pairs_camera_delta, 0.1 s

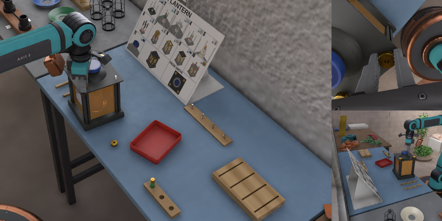R -269 -81 1614, -4 71 70, -3 70 -71, 22. Base. Camera 2105, 4 -71 -70

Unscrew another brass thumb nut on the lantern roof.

position x=+0 y=-1 z=+0 rotation rx=+0.0 ry=+0.0 rz=+0.1 grip=+12 | base forward=+0 left=+0 turn_left=+0.0
